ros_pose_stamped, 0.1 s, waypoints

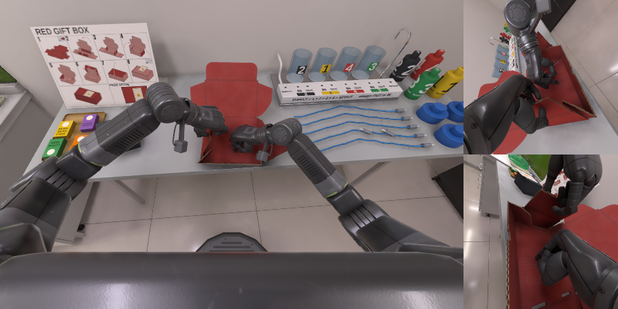R 440 -16 874, 3 23 -97, 52 83 21, 0, tips 21 44 80, 17 49 125, 6 44 75, -10 40 66, -22 39 60. L 443 66 963, 27 9 -96, -21 98 4, 10, tips 15 -27 108, 18 -62 108, 6 -44 77, -10 -41 65, -21 -39 59. Base. Head 0 58. Camera 58 0 1456, 53 0 -85, 0 -100 0
right_pose: {position: {x: 0.4400, y: -0.0158, z: 0.8741}, orientation: {x: -0.267, y: -0.956, z: -0.116, w: 0.019}}
right_gripper: {position: 0.0000}
right_thumb: {thumb_x: 0.0211, thumb_y: 0.0440, thumb_z: 0.0804}
right_index: {index_x: 0.0170, index_y: 0.0490, index_z: 0.1248}
right_middle: {middle_x: 0.0062, middle_y: 0.0436, middle_z: 0.0745}
right_ring: {ring_x: -0.0100, ring_y: 0.0402, ring_z: 0.0665}
right_little: {little_x: -0.0221, little_y: 0.0386, little_z: 0.0595}
left_pose: {position: {x: 0.4428, y: 0.0656, z: 0.9630}, orientation: {x: -0.104, y: 0.984, z: 0.033, w: 0.139}}
left_gripper: {position: 0.0105}
left_thumb: {thumb_x: 0.0154, thumb_y: -0.0274, thumb_z: 0.1079}
left_index: {index_x: 0.0178, index_y: -0.0620, index_z: 0.1081}
left_middle: {middle_x: 0.0059, middle_y: -0.0438, middle_z: 0.0769}
left_ring: {ring_x: -0.0097, ring_y: -0.0408, ring_z: 0.0654}
left_little: {little_x: -0.0213, little_y: -0.0390, little_z: 0.0593}
base: {forward: 0.0000, left: 0.0000, turn_left: 0.000}
head: {pan: 0.000, tilt: 1.013}

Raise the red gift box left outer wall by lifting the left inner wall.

right_pose: {position: {x: 0.4368, y: -0.0170, z: 0.8600}, orientation: {x: -0.266, y: -0.958, z: -0.105, w: 0.025}}
right_thumb: {thumb_x: 0.0208, thumb_y: 0.0446, thumb_z: 0.0798}
right_index: {index_x: 0.0150, index_y: 0.0585, index_z: 0.1268}
right_middle: {middle_x: 0.0062, middle_y: 0.0429, middle_z: 0.0753}
right_ring: {ring_x: -0.0100, ring_y: 0.0402, ring_z: 0.0664}
right_little: {little_x: -0.0220, little_y: 0.0386, little_z: 0.0595}
left_pose: {position: {x: 0.4428, y: 0.0757, z: 0.9677}, orientation: {x: -0.106, y: 0.984, z: 0.026, w: 0.137}}
left_gripper: {position: 0.0194}
left_thumb: {thumb_x: 0.0155, thumb_y: -0.0192, thumb_z: 0.1039}
left_index: {index_x: 0.0162, index_y: -0.0759, index_z: 0.1075}
left_middle: {middle_x: 0.0069, middle_y: -0.0425, middle_z: 0.0763}
left_ring: {ring_x: -0.0097, ring_y: -0.0398, ring_z: 0.0662}
left_little: {little_x: -0.0212, little_y: -0.0390, little_z: 0.0598}
base: {forward: -0.0001, left: -0.0002, turn_left: 0.000}
head: {pan: -0.004, tilt: 1.002}
